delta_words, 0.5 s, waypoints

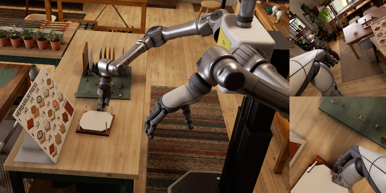R -185 1064 1464, -10 57 -82, 6 82 57, 8, tips 17 39 134, 25 63 136, 6 64 136, -11 44 70. L 104 594 743, 0 100 1, 97 0 26, 104, tips 9 10 133, 25 -112 135, 6 -113 135, -11 -113 131. Base. Camera 1107, 3 55 83, 100 -6 0

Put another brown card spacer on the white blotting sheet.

R right 1 up 48 away 12 open 1t500500500i500500500m500500500r500500500 L right 0 B500500500
